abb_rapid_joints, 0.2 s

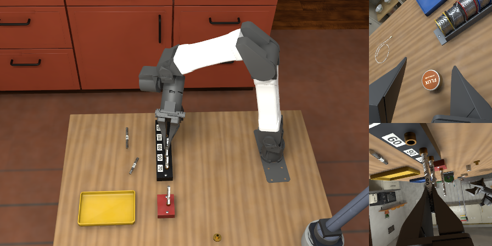R joints -21 13 108 69 35 -104, 378 -299 82, 20 80 -57, -97 23 -2, 7. L joints -35 -63 165 32 56 107, 286 300 111, 82 -11 -57, -49 -64 -59, 75. Camera 461 502 1129, -10 -64 -76, -99 11 4
T_ROB_R: MoveAbsJ [-21.1,13.4,107.5,69.2,35.1,-103.7], vmax, fine, tool0;
T_ROB_R: g_MoveTo 6.7;
T_ROB_L: MoveAbsJ [-35.0,-63.4,165.0,31.6,56.3,107.1], vmax, fine, tool0;
T_ROB_L: g_MoveTo 75.0;

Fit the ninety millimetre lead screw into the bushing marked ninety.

T_ROB_R: MoveAbsJ [-21.0,14.2,108.0,68.3,35.3,-103.6], vmax, fine, tool0;
T_ROB_R: g_MoveTo 5.8;
